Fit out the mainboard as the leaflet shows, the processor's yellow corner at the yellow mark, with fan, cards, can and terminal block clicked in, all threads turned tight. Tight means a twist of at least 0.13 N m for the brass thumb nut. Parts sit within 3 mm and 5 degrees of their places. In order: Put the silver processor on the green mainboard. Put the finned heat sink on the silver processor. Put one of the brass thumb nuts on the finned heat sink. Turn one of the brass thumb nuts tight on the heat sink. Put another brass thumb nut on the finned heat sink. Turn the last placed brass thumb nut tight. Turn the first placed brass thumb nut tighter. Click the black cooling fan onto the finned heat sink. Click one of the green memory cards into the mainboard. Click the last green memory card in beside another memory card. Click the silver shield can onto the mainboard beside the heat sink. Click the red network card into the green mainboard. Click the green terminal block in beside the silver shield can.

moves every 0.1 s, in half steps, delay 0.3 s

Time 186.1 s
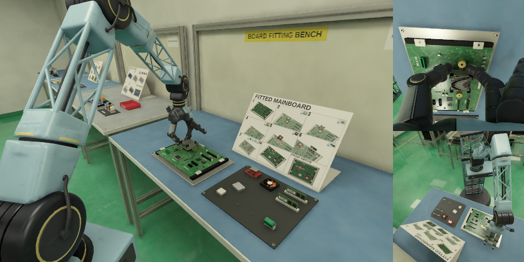C525 R481620490500600500577500564024t500475676i530625657m500522678r470623658e445485401

R482502533t500508499
R466500503t500510498
R451500466t500511498
R469498457t500506498
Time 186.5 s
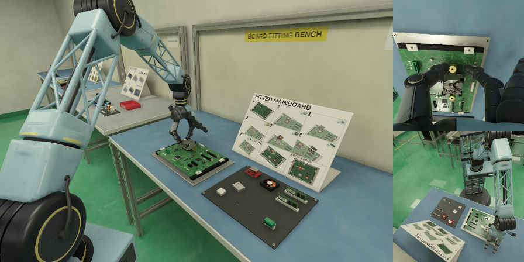C525 R478620495500600500577500564031t500468677i530625657m500522678r470623658e444487404

R504498471t500501500
R524502475t500498500
R523500474t500497501m500493499
R535498499m500492499
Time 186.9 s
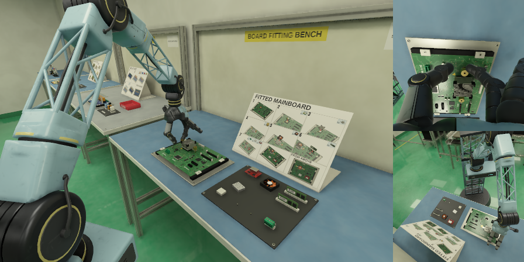C525 R473620490500600501577499564027t500478675i530625657m500528679r470623658e441483400

R548500531m500491498
R530502539m500496499
R494502529m500501500
R481500531t500505499
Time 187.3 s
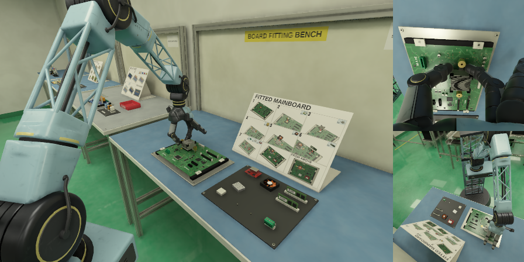C525 R481620490500600500577500564024t500475676i530625657m500522678r470623658e445484401

R482502533t500508498
R468500502t500510497
R451498466t500511497
R467498458t500506498
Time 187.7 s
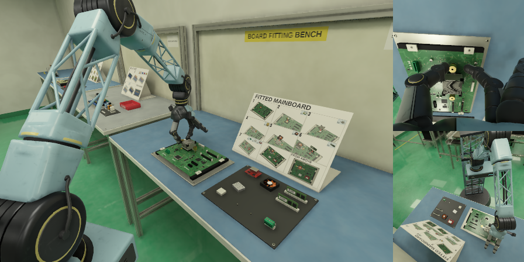C525 R479620495500600499577501564031t500468678i530625657m500522678r470623658e444487404

R502498472t500501500
R524502475t500498501
R525500473m500493498
R534498497m500491498
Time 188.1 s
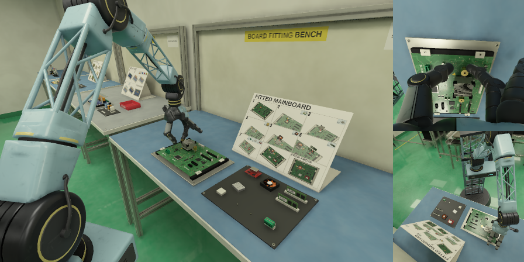C525 R473620490500600500577499564028t500477675i530625657m500529679r470623658e441483400

R546500531m500491498
R528502540m500496499
R498502529m500501500
R484500532
